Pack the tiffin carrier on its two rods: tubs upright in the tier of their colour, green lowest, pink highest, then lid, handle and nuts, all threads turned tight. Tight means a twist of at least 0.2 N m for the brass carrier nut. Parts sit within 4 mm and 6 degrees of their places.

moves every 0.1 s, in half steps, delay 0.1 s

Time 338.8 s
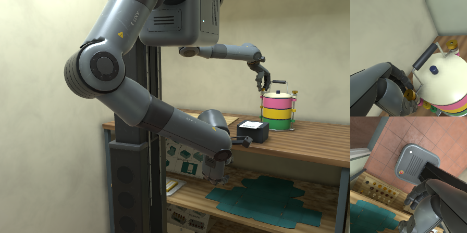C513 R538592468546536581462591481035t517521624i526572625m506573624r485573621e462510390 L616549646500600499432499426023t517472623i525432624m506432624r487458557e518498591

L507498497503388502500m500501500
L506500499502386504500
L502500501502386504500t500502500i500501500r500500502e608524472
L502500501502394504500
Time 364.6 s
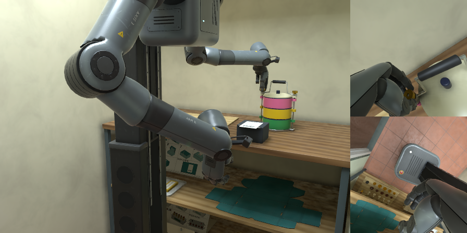C513 R539591468546536581462591481035t517521624i526572625m506573624r485573621e462510390 L616549646499600500441499419016t517468622i525435624m506436624r487460562e519500590

L494502501497598498500t502481493i499513496m500511496r500500497
L494502501498592499500t502483494i499512496m500510496r500500497
L497502501498586499500t501485495i499511497m500509497
L499502502497576501500t501487496i499510497r500499498
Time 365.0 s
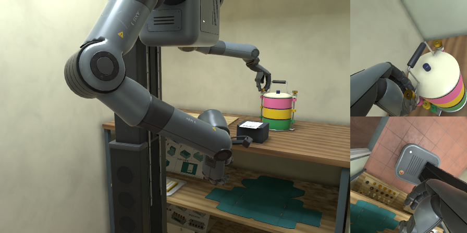C513 R539591468546536581462591481035t517521624i526572625m506573624r485573621e462510390 L616550646499600501403500477016t517468623i525435624m506436624r487460559e517486598

L500500500497546501500m500508497
L501500498498518499500i499509497r500499499
Lr500499499
hold
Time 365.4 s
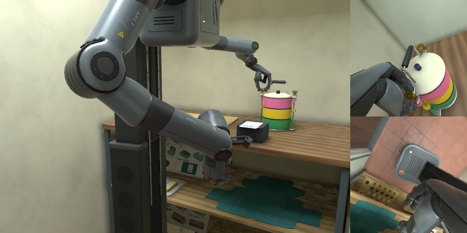C513 R539592468546536581462591481035t517521624i526572625m506573624r485573621e462510390 L616550646500600500400500499017t517469623i525436624m506436624r487458557e520484599

L500500500499496502500t501488496i500507498m500506498
L500500500499482502500t500496499i500502499m500502499
L500502500500466500500t500501500i500499500m500499500r500501501e481510492
L500502500502444501500t500501500m500499500e477538477
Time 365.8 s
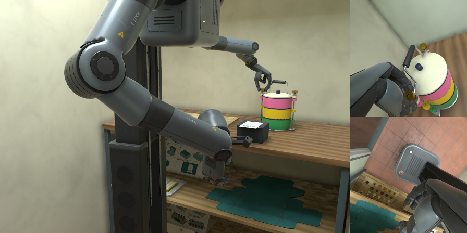C513 R539592468546536581462591481035t517521624i526572625m506573624r485573621e462510390 L617550646499600499401499485019t516470623i525435624m506435624r487458557e518485599

L500502500502426501500t501502500i500498500m500498500
L500500500502412501500t501502500i500498500m500498500e493560464
L501500498502400501500
L504500498504390501500t500501500
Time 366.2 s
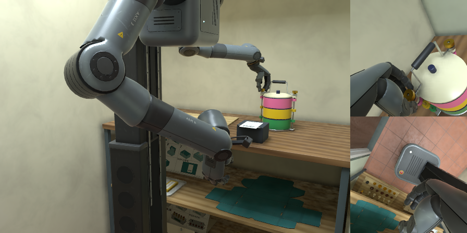C513 R539591468546536581462591481035t517521624i526572625m506573624r485573621e462510390 L616550646499600498430498429024t517473623i525432624m506433624r487459558e517498591

L506498499504386501500
L506498499503386502500
L504498501502386504500e607524474
L503498502503392502500i500501500
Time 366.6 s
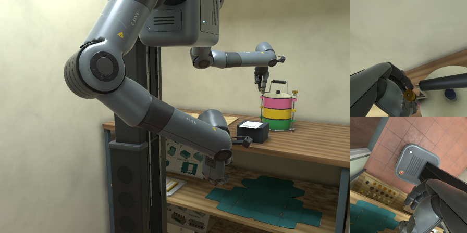C513 R539591468546536581462591481035t517521624i526572625m506573624r485573621e462510390 L617550646500600499508499400024t517473623i525432624m506432624r487459558e536508584

L501496503503404502500
L499496502502428504500t500501500r500500502
L499496502502464504500i500499500m500499500r500501505
L500498500502490501500t500502500r500501505
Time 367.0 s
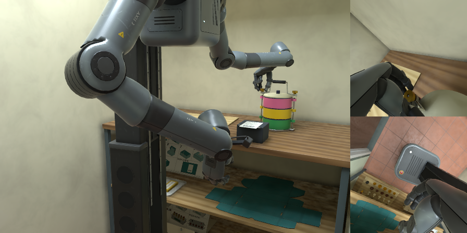C513 R539592468546536581462591481035t517521624i526572625m506573624r485573621e462510390 L617550647499600500557500418025t517474623i525433624m506432624r487459560e553507580

L500498500500498500500
hold
Lt500497500i500503500m500504500r500500504
L500500500500502500500i500504500
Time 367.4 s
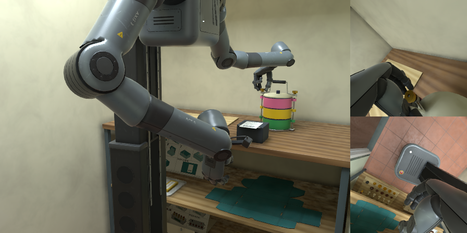C513 R539591468546536581462591481035t517521624i526572625m506573624r485573621e462510390 L617550647500600500558500418026t517475623i525432624m506432624r487460564e553507580

L499500502500504500500m500504500
L498502499500504500500t500497500i500499500m500503500
L499502497500520500500t501499500i500501500m500501500
L501502496498564499500t502486496i499508498m500506497r500500498
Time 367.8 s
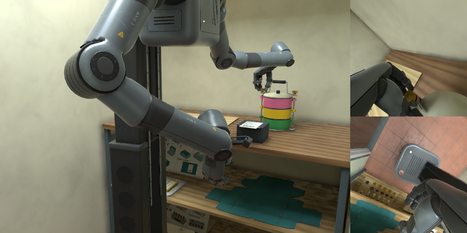C513 R539591468546536581462591481035t517521624i526572625m506573624r485573621e462510390 L617550647500600500551500414021t517472623i525434625m506436625r487460567e550508580

L499502494498598499500t502478492i499513496m500511495r500500497e388500526
L498500496498610499500t502483494i499510497m500509496
L495500497498612499500t502481493i499511496m500510496r500500497
L494500498497612498500t502478492i499513495m500512495r500500497e404460531
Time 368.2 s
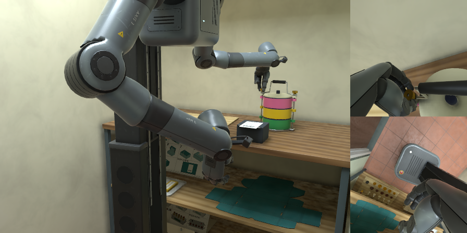C513 R538591468546536581462591481035t517521624i526572625m506573624r485573621e463510390 L616550646499600500474500403016t518468622i525435624m506436624r487460564e527505586

L496502499497610498500t502476491i499515495m500513495r500500497
L494500501497606498500t502474490i499517495m500514494r500500497
L494500501497600498500t502475490i499516495r500500497
L496502502497592498500t502476490
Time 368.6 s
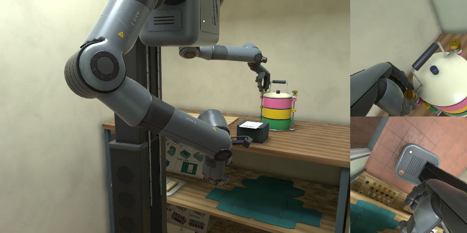C513 R539591468546536581462591481035t517521624i526572625m506573624r485573621e462510390 L616550646499600500408499460016t517467622i525435624m506436624r487460559e516492594

L498502503498586499500t502479492i499515495m500513495r500499498
L502500501498568499500t501481493i499513496m500511496
L502500501498534499500t501483494i499512496r500499499
Lt501483494i499511497m500509497r500499499
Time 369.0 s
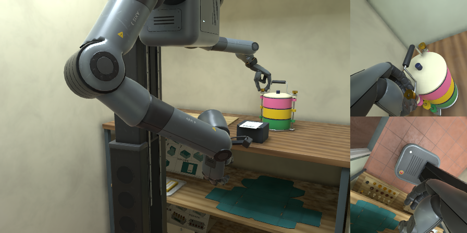C513 R539592468546536581462591481035t517521624i526572625m506573624r485573621e462510390 L616550647500600500400500498016t517469623i525436624m506437624r487459558e520485599

Lt501483494i499510497m500507497r500499499
Lt500484495r500499499
L500502500500494500500t500491497i500505498m500504498
L500502500500478500500t500499500i500501500m500501500r500501501
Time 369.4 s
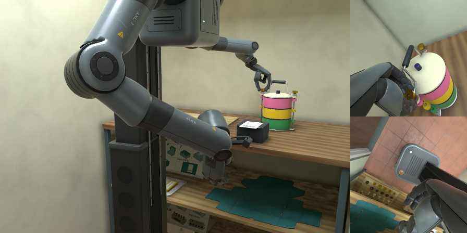C513 R539592468546536581462591481035t517521624i526572625m506573624r485573621e462510390 L616550646500600500400500496017t517469623i525436624m506437624r486458556e520486599

L500504500499456502500t500501500i500499500m500499500r500501501
L499502502501436503500t501501500i500498500m500499500
L500502500502424501500t501502500i500498500m500498500e483536479
L501502498502412501500i500498500m500498500
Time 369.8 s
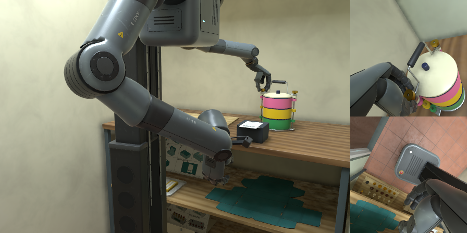C513 R539592468546536581462591481035t517521624i526572625m506573624r485573621e462510390 L616550646499600500411499454022t517472623i525432624m506434624r487458557e515489596

L502500497502398501500t500502500
L504498498502390501500
L506498499503388502500
L506500499503386502500m500499500
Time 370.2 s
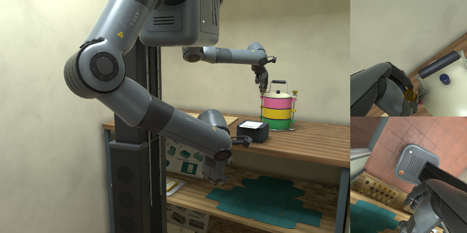C513 R539591468546536581462591481035t517521624i526572625m506573624r485573621e462510390 L616550646500600499472499404025t518473623i525431624m506433624r487458557e525503588

L504500501503386502500t500501500i500501500r500501504
L504498501502396504500m500499500r500501505e613508475
L503496502502410504500t499502500i500500501m500499500r500501506
L501496503501440503500t499501501i500499500r500500505
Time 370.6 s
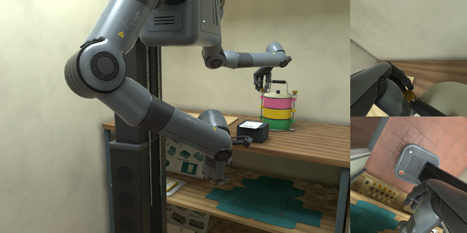C513 R539592468546536581462591481035t517521624i526572625m506573624r485573621e462510390 L617550647500600500553500415026t517474623i525432625m506432624r487460563e548506582

L498498499501474503500r500500504
hold
L499500502t501500500
Lt501499500r500500501
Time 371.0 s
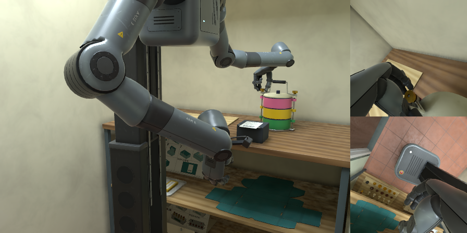C513 R538591468546536581462591481035t517521624i526572625m506573624r485573621e462510390 L616550647500600500558501419027t516475624i526431624m506431624r487460566e552506581

L502502501497502501500t501494500i500504500m500505500
L503502499498504499500t501495500
Lt501496500i500504500m500505500
L500502500500504500500t501499500i500499500m500500499
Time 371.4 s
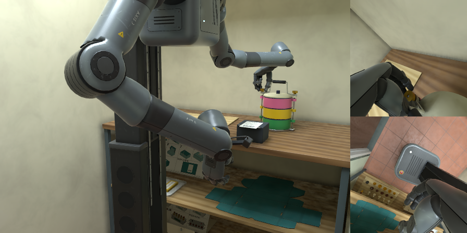C513 R539591468546536581462591481035t517521624i526572625m506573624r485573621e462510390 L617550647500600500556500417020t517472624i525435624m506435625r487460567e552506582

L501502498499530502500t501487497i500504499m500505498r500500498
L501504496498570499500t502479493i499508497m500508496r500500497
L498502496498596499500t501489497i500505499m500505499e393496526
L497502498498602499500t501489497i500505499m500507498r500500497
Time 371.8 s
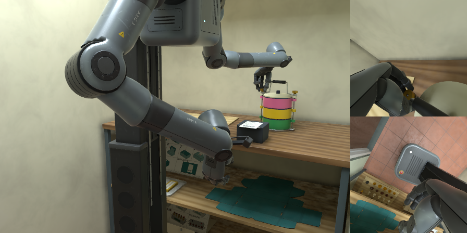C513 R539592468546536581462591481035t517521624i526572625m506573624r485573621e463510390 L617550646499600500514500401017t517468623i525435624m506435624r487460564e537506585

L496502499498602499500t501487496i499507498m500508497r500500497
L494502501498604496500t501485495i499508498m500509497r500500497e410462529
L496504502498604496500t501483494i499509497m500510496r500500497
L498502503497604498500t501481493i499510497m500510496r500500497
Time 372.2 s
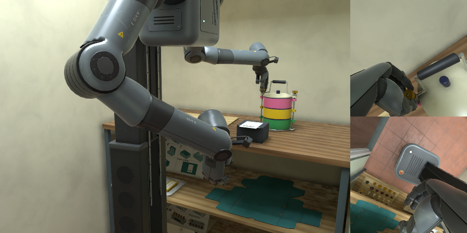C513 R539592468546536581462591481035t517521624i526572625m506573624r485573621e462510390 L617550646499600500440499420017t518468623i525435624m506436624r487460561e519498591

L499502504499576497500t501480493
L501502506499534497500m500511496r500499498
L501500503r500499498
hold
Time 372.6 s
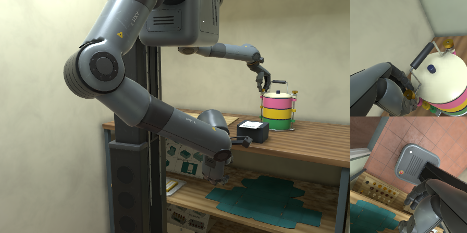C513 R539592468546536581462591481035t517521624i526572625m506573624r485573621e462510390 L617550646500600500416500446016t517469623i525436624m506436624r487459558e516492595

hold
Lt500483494i500507498m500508497r500499499
L501502503500496500500t500487496i500505499m500506498
L502502504500484500500t500496499i500502499m500502499
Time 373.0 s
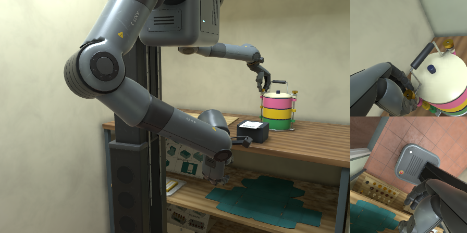C513 R539591468546536581462591481035t517521624i526572625m506573624r485573621e462510390 L617550646500600499417500445017t517469623i525436624m506436624r487458556e516492594

L502502504500464500500t500501500i500499500m500499500r500501501
L501502503501434503500i500498500
L502502501501408503500t501501500i500498500m500498500e543548471
L503502499502396501500t501501500i500498500m500497500
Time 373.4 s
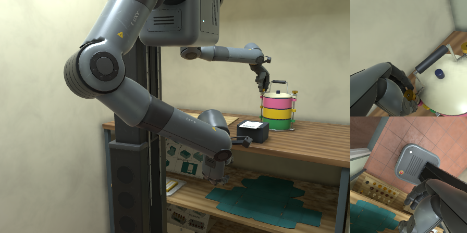C513 R538591468546536581462591481035t517521624i526572625m506573624r485573621e462510390 L616550647500600499459499409022t517473624i525434624m506434624r487459557e521500590

L506500499502394501500
L506498499502394504500i500499500m500499500e601528476
L504498501502398504500i500501500
L501496503502410504500
